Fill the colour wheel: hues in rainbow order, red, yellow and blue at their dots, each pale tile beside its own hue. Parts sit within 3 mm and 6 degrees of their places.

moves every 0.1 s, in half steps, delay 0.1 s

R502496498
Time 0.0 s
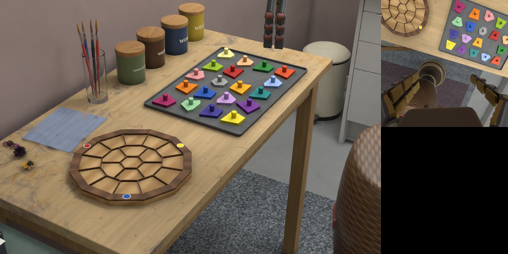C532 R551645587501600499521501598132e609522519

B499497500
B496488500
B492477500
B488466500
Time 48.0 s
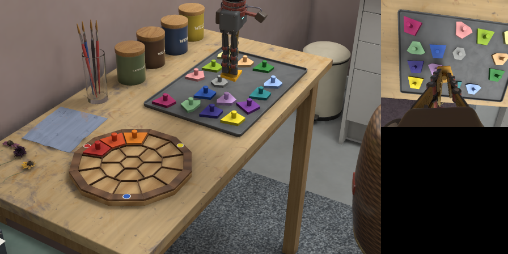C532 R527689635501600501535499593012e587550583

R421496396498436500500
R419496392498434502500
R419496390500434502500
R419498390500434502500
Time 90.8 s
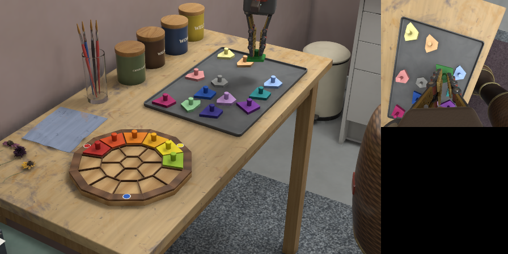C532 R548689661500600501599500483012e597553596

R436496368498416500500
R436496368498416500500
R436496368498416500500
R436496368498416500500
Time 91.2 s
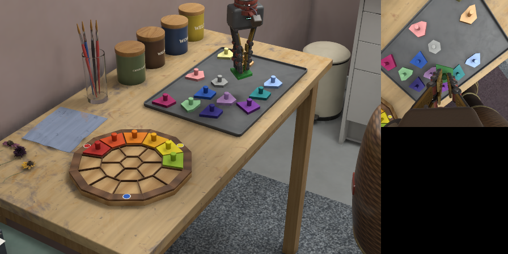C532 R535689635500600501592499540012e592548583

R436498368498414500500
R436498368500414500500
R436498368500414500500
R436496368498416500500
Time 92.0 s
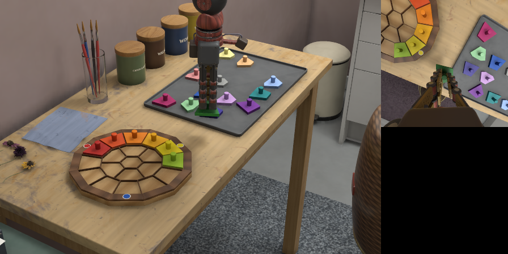C532 R509689583500600501498499600012e580545557

R436498370498414500500
R436496372498416500500
R438498376498420500500
R445498390498428500500
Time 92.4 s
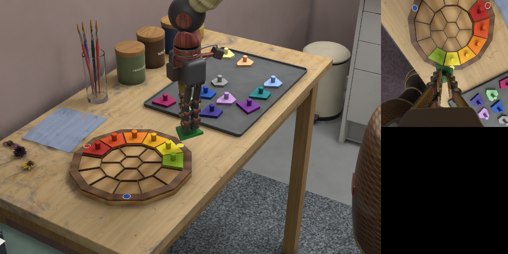C532 R496689557501600501443500582012e574547546

R455498407498438502500
R464496431498452502500
R475496451498466502500
R485502470498480500500
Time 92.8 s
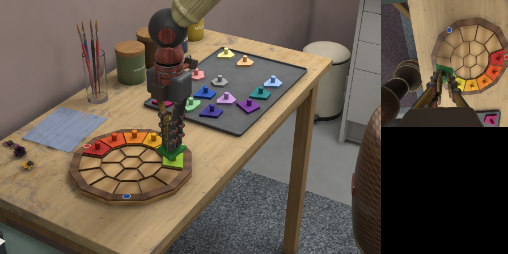C532 R487689539500600501415500553012e568550537

R494508486498490500500
R500516496
R502520500
R502520502500500502500
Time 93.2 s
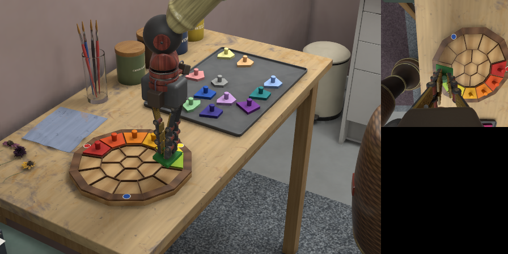C532 R486692536501600500412501547012e566553535

R502518502
R502510502
hold
hold
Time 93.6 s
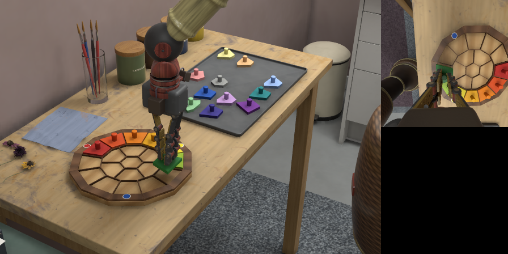C532 R486695536500600500412500547012e564555535

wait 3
R504496504
hold
R504496504
hold
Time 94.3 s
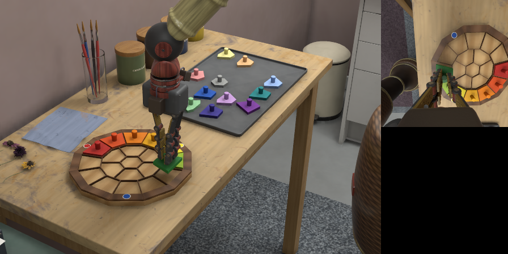C532 R486695536500600500412500547012e564554535

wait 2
R502508502
R502518502
R502528502500498500500
R502526502
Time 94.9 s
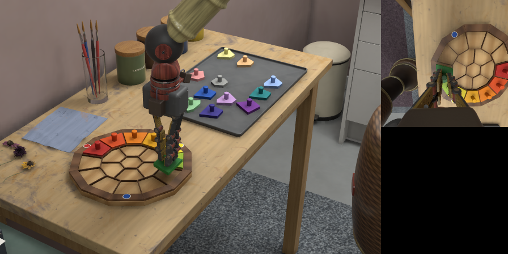C532 R486697536500600500412500547012e563556535

R502524502
R502520502
R502512502
R502506502
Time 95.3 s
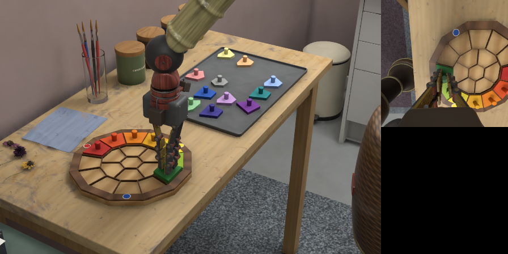C532 R486703537500600500411500546012e561559535

R502500502
hold
hold
R504500502500500500515
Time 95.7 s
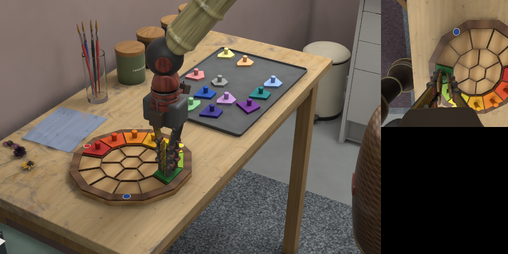C532 R486704537500600500411500546012e560559535

hold
hold
hold
hold
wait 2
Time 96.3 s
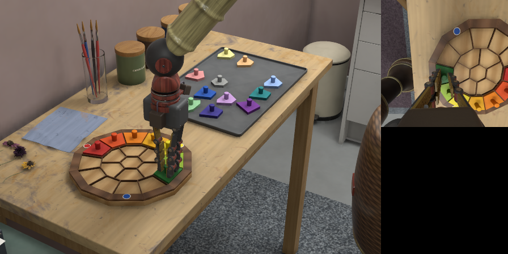C532 R486704537500600500411500546022e560560535

hold
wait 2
R500492500
R502484502
R504470504500502500500
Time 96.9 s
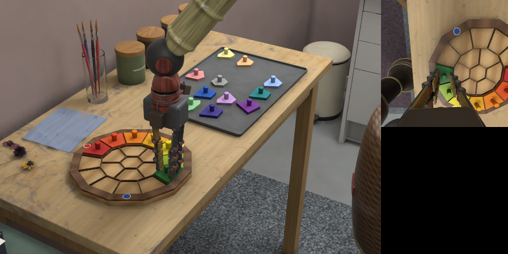C532 R486704537500600500411500546027e560559535

R508458510500506500500
R517452524500516500500
R529456539500526500500
R542470559500540500500
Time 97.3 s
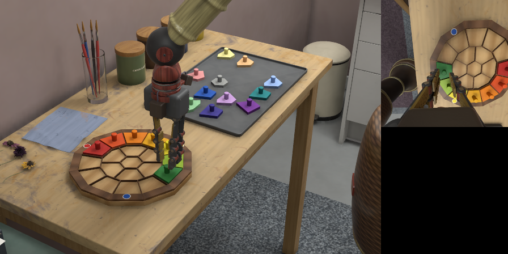C532 R487697538500600500414500551027e564555536

R552484579500552500500
R565494598498566500500
R573496612498576500500
R580496622500582500500
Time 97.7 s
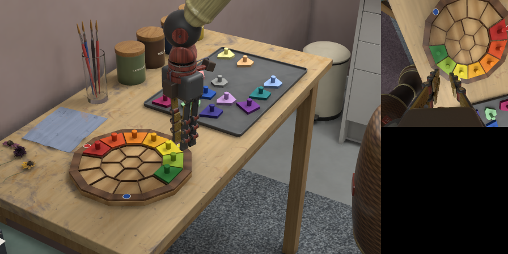C532 R496694553500600500436500577027e571549543

R582496624500586498500
R582496626500586498500
R582498626502586498500
R584498626502586498500
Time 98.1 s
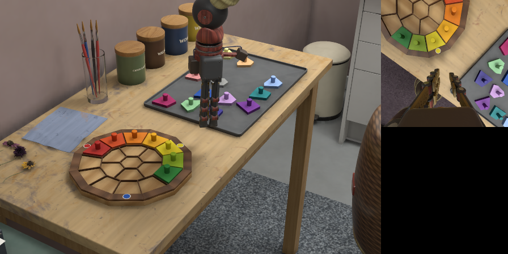C532 R512693577499600499489501599027e580546555

R584498626502586500500
R584498626502586500500
R584496626502586498500
R582496624500584498500
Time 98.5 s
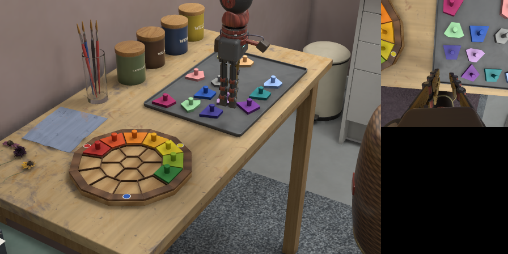C532 R528693602499600499547501588027e588544566

R577496618502582498500
R569496606502574500500
R559496588502562500500
R546498567502548498500
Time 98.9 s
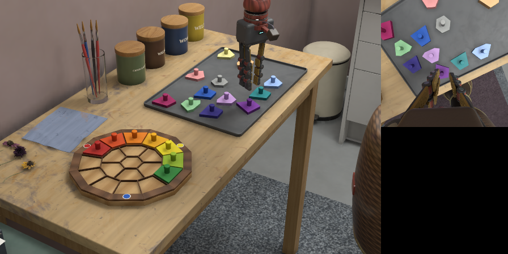C532 R543693626499600499587501549027e595545577

R533498549502534498500
R519502529502520498500
R510508514502510500500
R504516502
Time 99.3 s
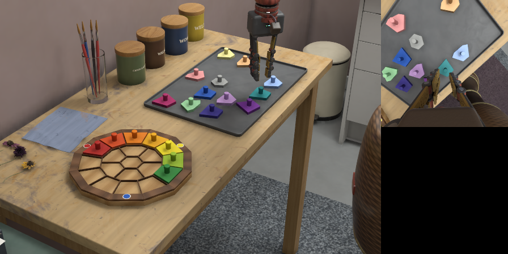C532 R551694637500600499597500524027e598547583

R502520498
R502520498
R502518500
hold
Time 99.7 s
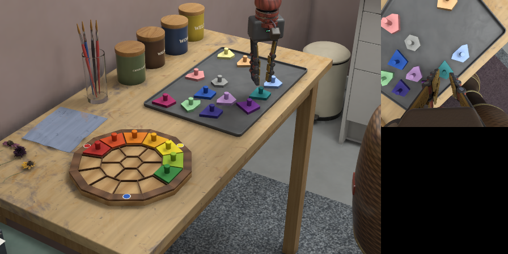C532 R551698637500600500597500523027e596549585

Re486502512
hold
R502498496
hold
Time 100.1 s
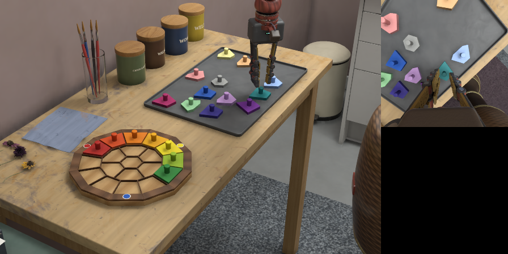C532 R551699637500600500597500523027e596549586

R500502498
R500510498
R502522496
R502526496
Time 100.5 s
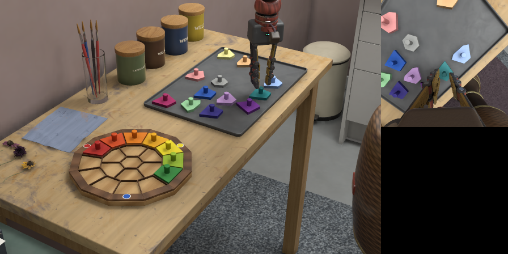C532 R551701637500600500597500523027e595550587

R502522496
R502516498
R502508498
hold
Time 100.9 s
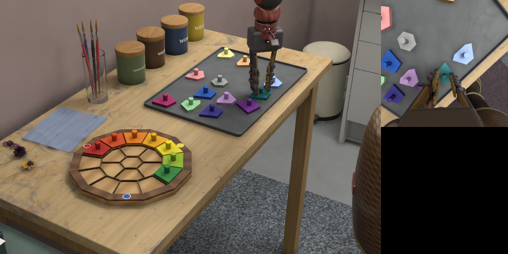C532 R551706637500600500597500523027e593553589

hold
R502496498500500500473
hold
R500496498
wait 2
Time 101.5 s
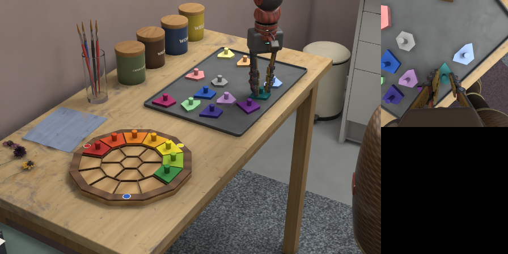C532 R551706637500600500597500523027e593553589

hold
hold
hold
hold
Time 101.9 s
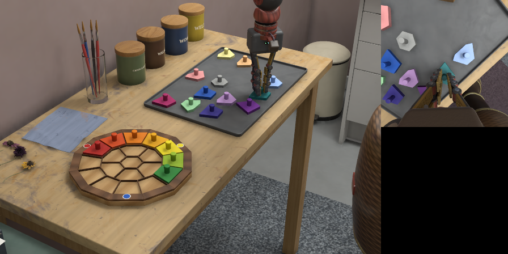C532 R551706637500600500597500523012e593553589

hold
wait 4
R502496494
hold
hold
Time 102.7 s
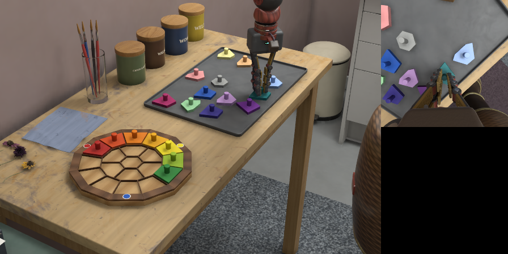C532 R551706637500600500597500523012e593553589

hold
R502490498
R500480498
R500458496
R496440490500496500500
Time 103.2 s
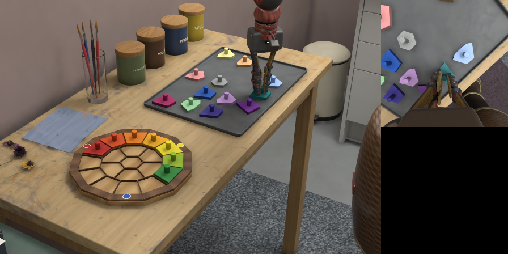C532 R551705637500600500597500523012e593552588

R487430476500486500500
R477432461500476500500
R462446439500462498500
R450466423500450498500
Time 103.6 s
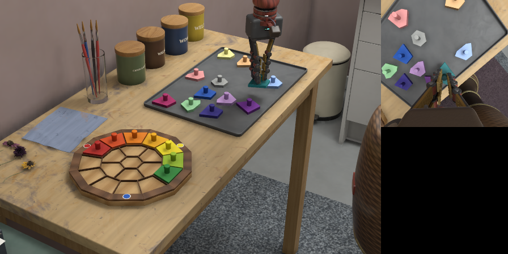C532 R548693633500600500595500531012e597545581

R437484404500438500500
R429492392498428500500
R423496382498422500500
R420496378498418500500
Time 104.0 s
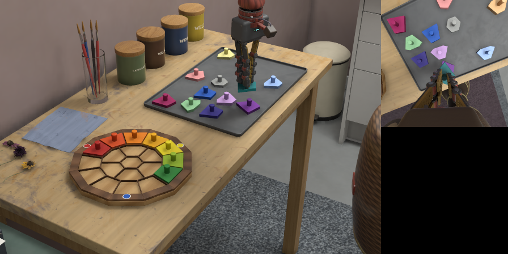C532 R536689615500600501575499566012e593542571

R418498376500418502500
R418498376500418502500
R420498376498418500500
R420498376498418500500
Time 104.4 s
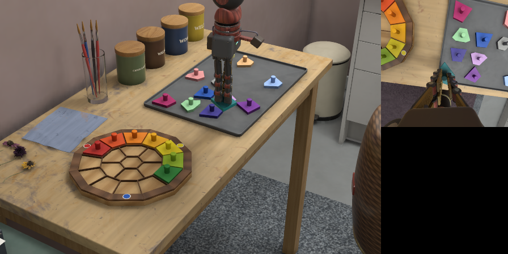C532 R520689591501600501528498596012e585543560

R418498376498418502500
R418498378498418502500
R418496378498418502500
R418496378498418500500
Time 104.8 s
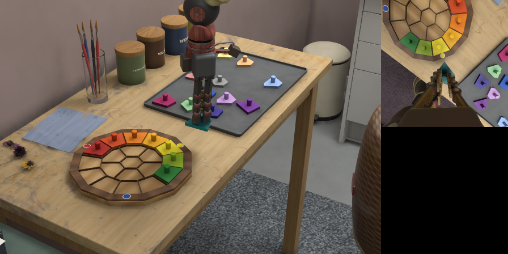C532 R504689567501600501471499596012e577545549

R421498382498420500500
R423498386498422500500
R433498400498430502500
R441496414498440502500
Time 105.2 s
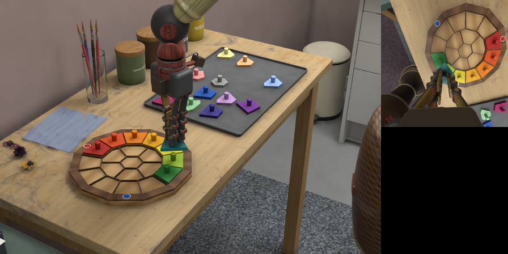C532 R488689543501600501425500566012e567551538

R456496435498454502500
R469498453498468502500
R483504474498480502500
R492508488498490502500
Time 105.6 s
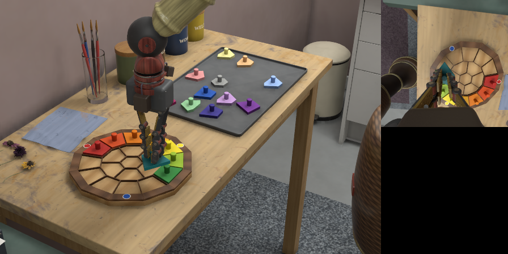C532 R478689528501600501407500537012e562555531

R500516496
R502518500
R502520502
R502518502
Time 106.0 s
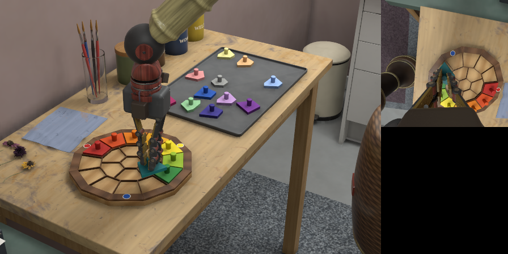C532 R476692526500600500406500533012e560558530

hold
hold
hold
hold
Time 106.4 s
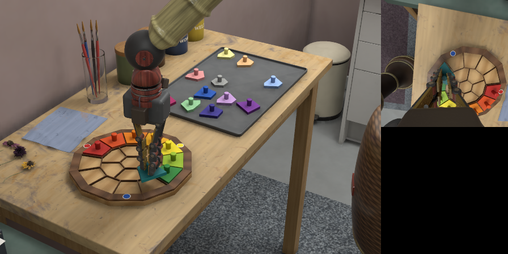C532 R476695526500600500406500533012e559559530

R502498502
hold
hold
hold
